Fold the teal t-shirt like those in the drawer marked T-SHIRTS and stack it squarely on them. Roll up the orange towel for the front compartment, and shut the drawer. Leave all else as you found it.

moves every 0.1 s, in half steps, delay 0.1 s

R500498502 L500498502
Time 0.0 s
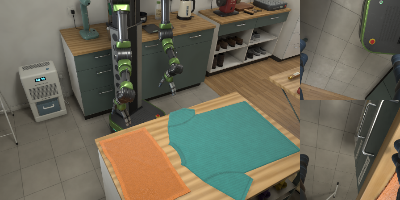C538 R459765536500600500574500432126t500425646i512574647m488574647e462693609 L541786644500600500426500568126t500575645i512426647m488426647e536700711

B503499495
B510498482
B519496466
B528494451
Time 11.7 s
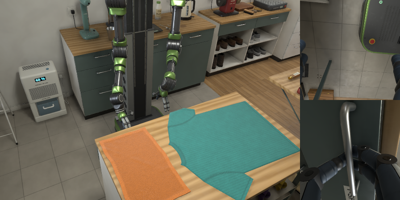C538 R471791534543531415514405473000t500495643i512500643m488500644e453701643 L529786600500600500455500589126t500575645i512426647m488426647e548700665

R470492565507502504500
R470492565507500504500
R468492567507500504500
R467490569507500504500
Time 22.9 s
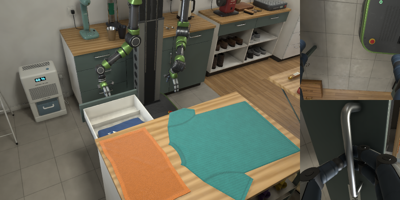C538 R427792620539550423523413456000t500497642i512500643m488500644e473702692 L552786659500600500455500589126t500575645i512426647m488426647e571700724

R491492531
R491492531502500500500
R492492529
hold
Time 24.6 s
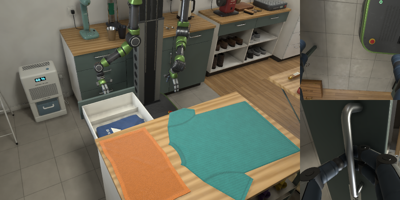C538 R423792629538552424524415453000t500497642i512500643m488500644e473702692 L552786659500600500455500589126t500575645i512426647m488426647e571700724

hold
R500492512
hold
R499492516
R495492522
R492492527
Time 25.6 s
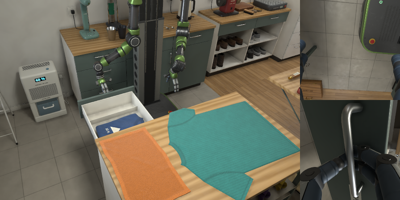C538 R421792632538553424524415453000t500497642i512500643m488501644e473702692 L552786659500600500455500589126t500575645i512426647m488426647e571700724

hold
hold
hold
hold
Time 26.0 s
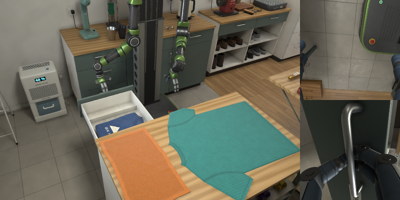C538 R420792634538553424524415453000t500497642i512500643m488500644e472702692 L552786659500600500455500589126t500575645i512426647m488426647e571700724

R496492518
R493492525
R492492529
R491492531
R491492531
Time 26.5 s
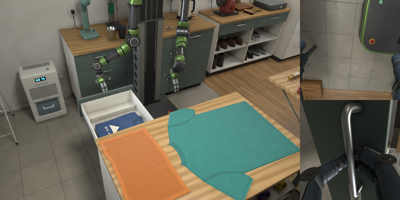C538 R419792636538553424524415453000t500497642i512500643m488500644e472702692 L552786659500600500455500589126t500575645i512426647m488426647e571700724

R491492531
hold
R496492520
hold
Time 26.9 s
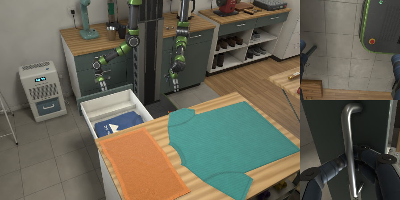C538 R418792638538553424524415453000t500497642i512500643m488500644e472702692 L552786659500600500455500589126t500575645i512426647m488426647e571700724

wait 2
Rt500513493i500491495m500491495
Rt500499500i500499500m500499500
Rt500499500i500501500m500501500
Rt500498499i500502499m500502499
Rt500498499i500503499m500503499
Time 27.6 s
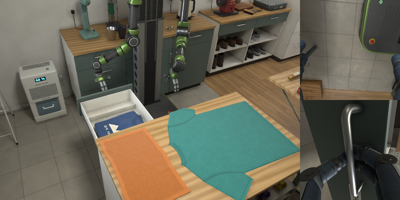C538 R418792639538553424524415453000t500494643i512502645m488503645e472702692 L552786659500600500455500589126t500575645i512426647m488426647e571700724

Rt500492500i500509500m500509500
Rt500480501i500520500m500520500
Rt500472501i500528500m500528500
Rt500483502i500521501m500521501
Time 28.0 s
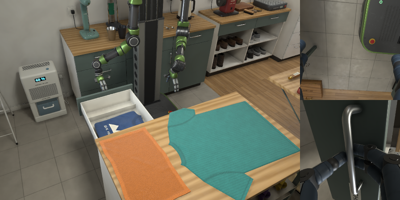C538 R418791640538553424524415453011t500485644i512513645m488513645e472702692 L552786659500600500455500589126t500575645i512426647m488426647e571700724

Rt500494501i500509501m500509501
Rm500500501
Ri500498501
hold
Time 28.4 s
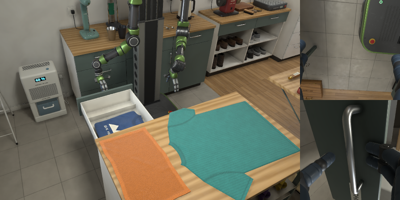C538 R418791640538553424524415453046t500469645i512531646m488531646e472702692 L552786659500600500455500589126t500575645i512426647m488426647e571700724

hold
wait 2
R498496518509500504500
R493490531519502508500
R486480536522500511500
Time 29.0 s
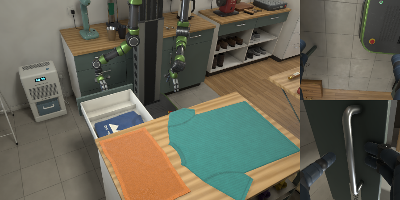C538 R418791640538554425524416452044t500469645i512530647m488530647e472702692 L552786659500600500455500589126t500575645i512426647m488426647e571700724

R480470528518500510500t500499500i500501500m500501500
R477458514511496506500
R473446501505494505500t500498500i500502500m500502500
R473436490502488500500i500501500m500501500
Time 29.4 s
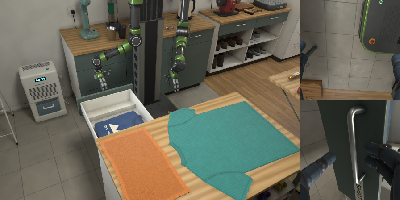C538 R415788645535564431529423443045t500469645i512530647m488530647e476702693 L552786659500600500455500589126t500575645i512426647m488426647e571700724

R476430487500486498500i500502500m500502500
R481428484501482496500i500501500m500501500
R486430481498482498500t500498500i500502500m500502500
R490438480498482500500
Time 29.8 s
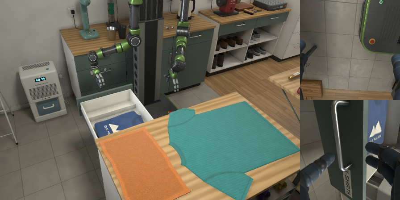C538 R411777643540565435533424444047t500467645i512532647m488532647e474702693 L552786659500600500455500589126t500575645i512426647m488426647e571700724

R492448478498484502500t500499500
R497466485
hold
R500492500
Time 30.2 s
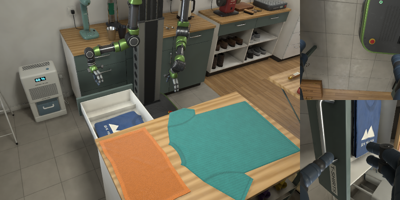C538 R409768639545564438538424448050t500466645i512533647m488533647e471702692 L552786659500600500455500589126t500575645i512426647m488426647e571700724

hold
hold
hold
R502490488499498504500 L515496487496504501500t500497501i500502501m500502501
R503482474497494505500 L528490471489506502500t500490504i500508503m500508503
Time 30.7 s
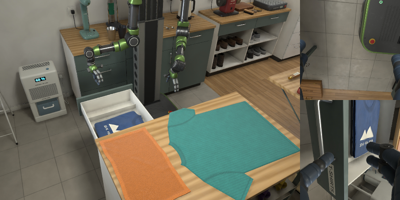C538 R409767639546564438538423449050t500466645i512533647m488533647e471702692 L552786659500600500455500589126t500575645i512426647m488426647e571700724

R509476459496494507500 L541486460487510503500t500496501i500502501m500502501
R515474448494494507500 L544484456485510505500t500488504i500509503m500509503
R525474440495494505500 L548484457485512503500t500503497i500499498m500499498
R532476433493496505500 L547484459485512503500t500501497i500500498m500500498
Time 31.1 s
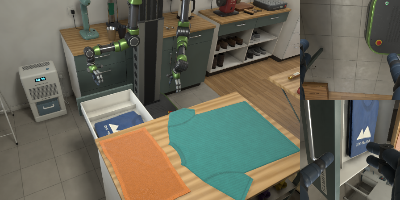C538 R410764633545565439543424451050t500466645i512533647m488533647e471702692 L557784653498600494459505591120t500568648i512431649m488431649e572699722

R542476427493496503500 L551484462485512501500t500503497i500499498m500499498
R551478423494498501500 L551482464485512501500t500498499i500502499m500502499
R560478419492498498500 L552482466485512501500t500497500i500504500m500504500
R569478416492500498500 L552480466487512501500t500496500
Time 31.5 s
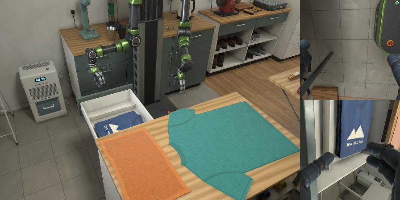C538 R416761621545564438545424454050t500466645i512533647m488533647e472702692 L565782646496599486465512593118t500568646i512433647m488433647e573699720

R579480414493500496500 L554480468488510500500t500497500i500504500m500504500
R589480416493500494500 L555480471488512500500t500493501i500504501m500504501
R598482420493502494500 L556482475488512500500t500498500i500501500m500501500
R608482424493502492500 L558480475490512498500t500495500i500503500m500503500
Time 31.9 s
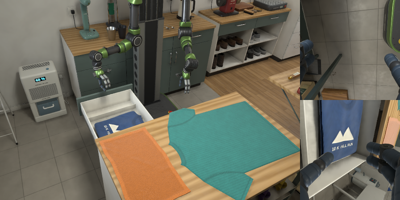C538 R429757606547561436544421457050t500466645i512533647m488533647e474702692 L574778640494598479471518594108t500563646i512437647m488437647e575699718

R615484430494502491500 L558480477490512498500t500485501i500512501m500512501
R619486437496502489500 L559478480490512498500t500497499i500502499m500502499
R626488445496504489500 L559480482490512498500t500500499i500502499m500502499
R630490454499504487500 L561478484490512498500t500496500i500502500m500502500
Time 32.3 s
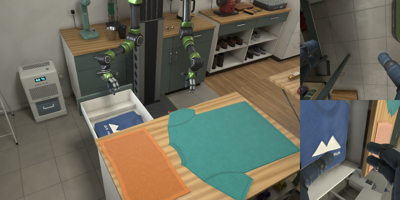C538 R447755593548557434540418459050t500466645i512533647m488533647e476702694 L583775636493596474478524595090t500552647i512445648m488445648e578698717

R632492464500504488500 L560478486493512496500t500482500i500512501m500512501
R632496473502504488500 L561478490493512496500t500498500i500504500m500504500
R634502485504508491500 L561478490493512496500t500501499
R634508495506510493500 L563478493493512496500t500507499i500500499m500500499
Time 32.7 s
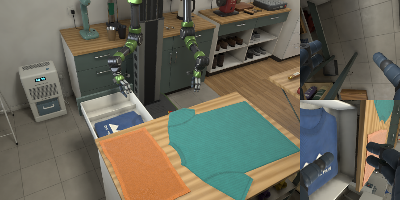C538 R469754586550554432534416458050t500466645i512533647m488533647e476702697 L593772633492595470486529595077t500544646i512450648m488450648e580697715

R630516513507516495500 L562478495493512496500i500501499m500501499
R623524526508520500500 L564478499495512495500t500499500i500502500m500502500
R617530539507524504500 L563478501495512495500t500495500
R608534551507528506500 L563478503497512495500t500487500i500507500m500507500
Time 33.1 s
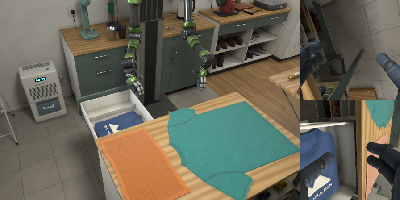C538 R491756586546556431528417452050t500466645i512533647m488533647e475701702 L604768632491594467493533594083t500551645i512450647m488450647e583697715

R598532561502532509500 L562478505497512495500t500497500i500502500m500502500
R590528570498532508500 L564476507497512495500t500488499i500511499m500511499
R581520574494532507500 L563476509497512495500t500503500i500502500m500502500
R574512577489532504500 L565476512499512496500t500501500i500503500m500503500
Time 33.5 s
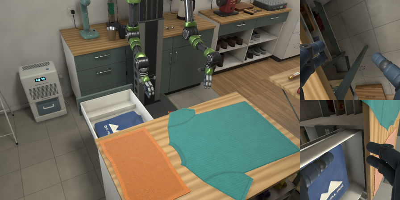C538 R508762595530559425523419445050t500466645i512533647m488533647e470700709 L615765632491593466500535594070t500542645i512455647m488455647e586696714

R569502580485530501500 L563478513499512496500
R567494581482526496500 L562478517499512494500t500499500
R569488582483524492500 L561476519499512494500t500494500i500504500m500504500
R569486582484520488500 L563476521501512494500t500497500i500503500m500503500
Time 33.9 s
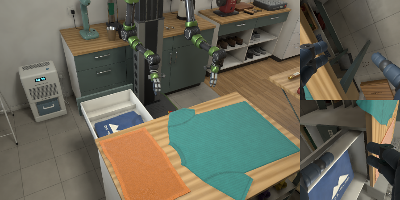C538 R520763608515554417515416448050t500466645i512533647m488533647e461699710 L625761634491593465508535593068t500543645i512458647m488458647e589696713

R568490586487518485500 L563476523503512495500t500493499i500506499m500506499
R561498588489516485500 L562476525503512496500t500484497i500513498m500513498
R549512596492514488500 L561476529503512496500t500497500i500502500m500502500
R536524602493512492500 L561476531503510496500t500491499i500508500m500508500
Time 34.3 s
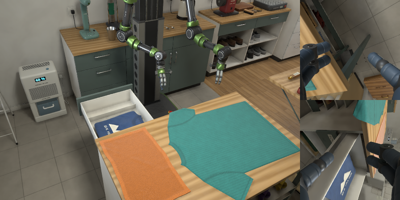C538 R531761621509546412503411454050t500466645i512533647m488533647e455699705 L636757637491594467516534593052t500534645i512465646m488465646e592695713

R518536608494512499500 L561476533503510495500t500506502i500498501m500498501
R504544607494512501500 L560476535503510495500t500502501
R490546606491512504500 L560476537505512495500t500504501i500499500m500499500
R481546602487512505500 L559476539505510495500t500499500
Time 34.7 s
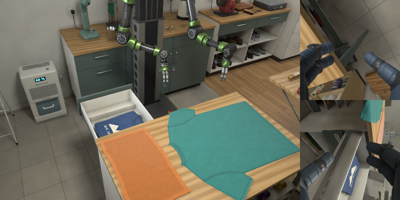C538 R536766639503542409498409458050t500466645i512533647m488533647e453699697 L646754643491595469522532592048t500532645i512467646m488467646e596694713

R474542597483512505500 L557476540507510497500t500493498i500505499m500505499
R469534588481510504500 L553478542507510497500t500499500i500503500m500503500
R477522563 L537482530t500492498i500506499m500506499
R485510534494504501500 Lt500502501i500500501m500500501
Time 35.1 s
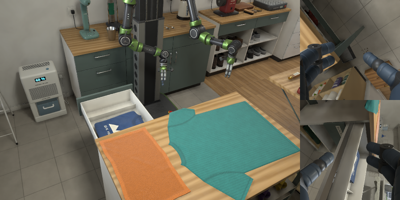C538 R532774655496533406498406467050t500466645i512533647m488533647e457700691 L656750649491596473528529591042t500529645i512470646m488470646e599693713

L505494507
hold
hold
Lt500501500
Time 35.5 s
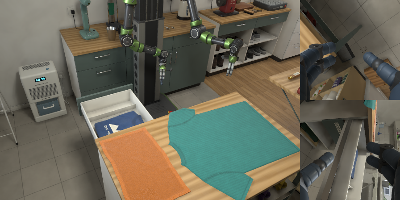C538 R531775659495531405498405469050t500466645i512533647m488533647e459700689 L659749651491596474530528591043t500530645i512470647m488470647e600693714

hold
hold
R500502500 L498498502
hold
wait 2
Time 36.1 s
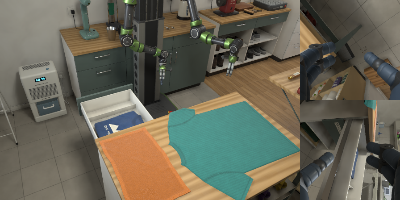C538 R531775659495531405498405469050t500466645i512533647m488533647e459700690 L659749651491596474530528591044t500531645i512470647m488470647e600693714

hold
B502499500
B509498500
L498498500 B520496500
B530493500
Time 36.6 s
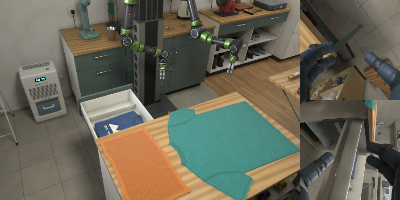C538 R531775658495531405498405469050t500466645i512533647m488533647e460700688 L659749651491596474530528591044t500531645i512470647m488470647e600693712

B539491500
R499502494 B546489500
B552488500
B556487500
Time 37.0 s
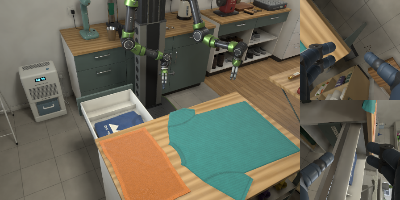C538 R535775642495531405498405469050t500466645i512533647m488533647e464700673 L663749634491596474530528591044t500531645i512470647m488470647e604693696

B557487500
B556488500
B554488500
B550489500
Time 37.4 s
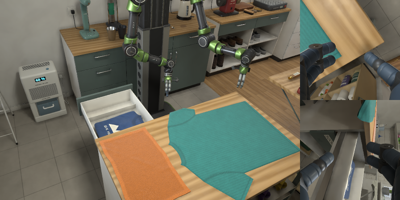C538 R541775617495531405498405469050t500466645i512533647m488533647e469700648 L669749610491596474530528591044t500531645i512470647m488470647e610693672

B544490500
B537491499
B528493499
B518496500
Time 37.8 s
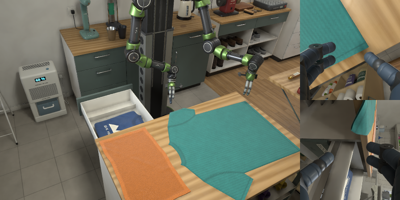C538 R546775598495531405498405469050t500466645i512533647m488533647e474700629 L674749590491596474530527591044t500531645i512470647m488470647e615693653

B508499500
hold
hold
hold
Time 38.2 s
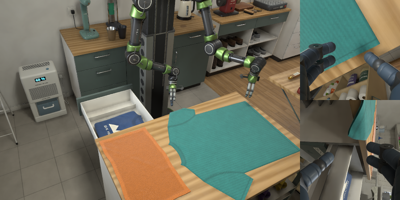C538 R547775593494531405498405469050t500466645i512533647m488533647e475700624 L675749585491596474530528591044t500531645i512470647m488470647e616693648

hold
hold
R500506488500498500500t500498500i500501500m500501500 L498516498505502497500
R501510478500496500500t500497500i500503500m500503500 L498532502511504496500
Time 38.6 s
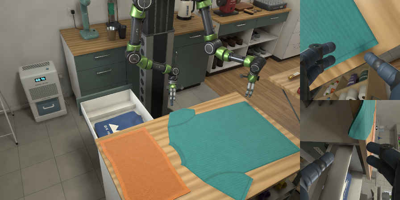C538 R547775594495531405498405469050t500466645i512533647m488533647e475700624 L675749586491596474530528591044t500531645i512470647m488470647e617693648

R500512471500494500500 L497542504513504495500
R501514467500494500500t500497500i500503500m500503500 L498544502516506493500
R501514467500494500500 L496544501516506493500
R501514467500494500500t500497500i500503500m500503500 L496542499516506493500
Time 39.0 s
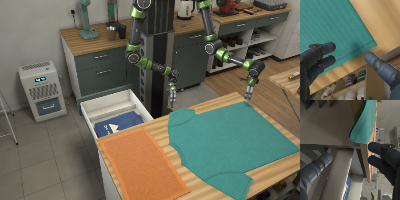C538 R547777589497531405499405469055t500463645i512535647m488535647e475700625 L675755586493598480533521592044t500531645i512470647m488470647e617692646

R499512467500494500500 L498538500516506493500
R498508469500494498500t500497500i500503500m500503500 L498534500516504493500
R500506469500494498500 L498528500516504493500
R500504469500494500500i500502500m500502500 L498524500515506495500
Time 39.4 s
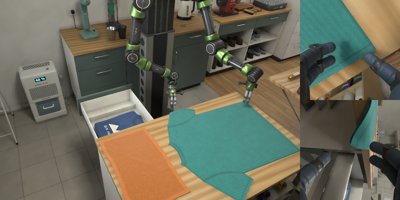C538 R548779583500531405500405469061t500460645i512538647m488538646e474700627 L675762586496599490536511593044t500531645i512470647m488470647e618690642

R500502469 L496520499511504496500
R500500471 L498518502507502497500
R500500471500498500500 L498516502
R500498471 L498516502502500498500
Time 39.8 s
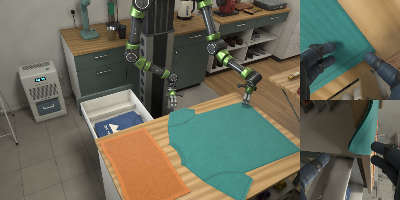C538 R548780578502531405501405469063t500459645i512540647m488540646e474700629 L675766586498600497539503592044t500531645i512470647m488470647e619688638

R499498473 L500514502
R499498473 L500512502502500498500
R499500473 L500510500
R497500473 L498508500502500498500
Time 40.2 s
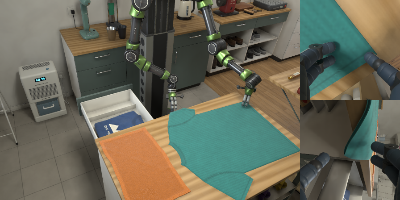C538 R548780573503531405501405469063t500459645i512540647m488540646e474700630 L675769586499600498539502592044t500531645i512470647m488470647e619687637

R497500475 L498506500502500498500
R499498477 L498504502
R499498485
hold
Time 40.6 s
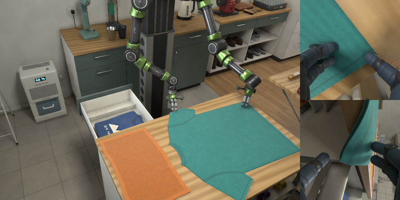C538 R548780569503531405501405469063t500459645i512540647m488540646e475700631 L675770586500600500539500592044t500531645i512470647m488470647e620686636

R498500498
hold
hold
Li500499500m500499500
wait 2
L497504504
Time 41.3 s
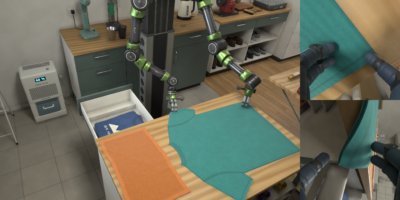C538 R548780568503531405501405469063t500459645i512540647m488540646e475700632 L675770586500600500539500592044t500531645i512470646m488470646e620686636

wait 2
R500496502t500503500i500498500m500498500 L498504502t500496500i500503500m500503500
R500494502t500512499i500491499m500491499 L496504499t500486497i500510498m500510498
R499492504t500505500i500495500m500495500 Lt500475491i500519495m500519495
R499492504t500504500 L496504499t500468485i500526491m500526491
R499492504t500513497i500489498m500489498 L498502500t500477489i500521493m500521493
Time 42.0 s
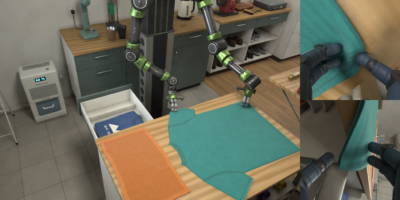C538 R548779568503531405501405469051t500466645i512534646m488534646e474700632 L674770585500600500539500592014t500513640i512482644m488482644e620686636

R499492504t500504500i500495500m500495500 L496500497t500492498i500511498m500511498
R497490504t500502501i500496501m500496501 L496498497t500502504i500503501m500503501
R497492504t500507500i500493500m500495500 L497498495t500504505i500500502m500501502
R498490502t500521493i500483496m500484496 Lt500507505i500497502m500498502
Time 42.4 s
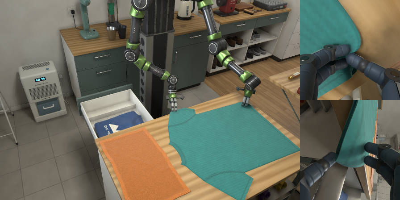C538 R548778568503531405501405469041t500471645i512530647m488529646e474700632 L674771585500600500539500592000t500504638i512492642m488491643e620686635

R500492502t500533485i500473491m500474491 L497498495t500510505i500493503m500494503
R500492502t500528486i500475491m500476491 Lt500512505i500491503m500491503
R497494504t500517492i500477492m500483494 L496500497t500508504i500494503m500493503
R497496504t500506500i500483495m500490498 L496502497t500506503i500495503m500494503
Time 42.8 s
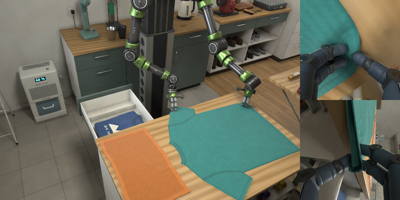C538 R548776569503531405501405469000t500500634i512512642m488510641e473700632 L674770584500600500539500592011t500514644i512486645m488487645e620685634

R500494502i500488496m500489497 L496502497t500499500i500501500m500501500
R500492502t500508498i500487495m500488496 L496504497t500487494i500510496m500511496
R500490502t500510496i500485494m500486494 L496504497t500476488i500518492m500519492
R497490504t500512494i500483493m500484493 L496502497t500474485i500521490m500522490
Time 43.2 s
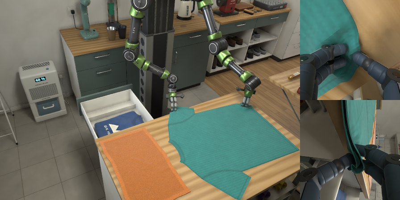C538 R548775569503531405501405469000t500500637i512510643m488509643e472700632 L674770583500600500539500592001t500509642i512490644m488491644e620685634

R497492504t500513493i500482492m500483492 L495500495t500481489i500517492
R497492504t500514492i500481491m500482492 Li500518492m500513494
Rt500515492 Lt500483490
R500496502m500482491 Lt500483490i500519491m500513494
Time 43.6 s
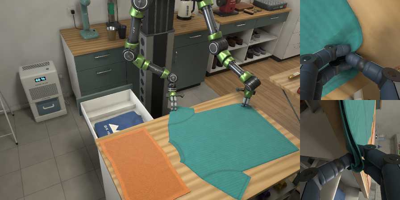C538 R547774569503531405501405469000t500499638i512509644m488508644e471700632 L673771582500600500539500592000t500502639i512492644m488498642e621685633

R500498502t500516491m500482491 Lm500513493
Ri500481490m500481490 Lt500483490
Ri500480490 Lm500513493
hold
Lm500514493
Rt500516490 Li500520490
Lt500482489
hold
Lm500514492
R498498502 L498496502
R498496502 L497490504498500500500
R497494504 L497484505496500501500
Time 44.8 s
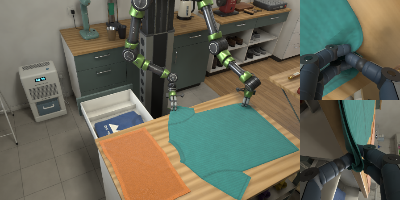C538 R547774569503531405501405469000t500500638i512508645m488508644e471700632 L673770582500600500539500592000t500501639i512493644m488499642e621684633

R497494505 L496482507494498501500i500520489
R494496507 L494484511495498503500i500520489
R492496509502500500500 L491488512495498503500
R490496510 L491490514496498501500
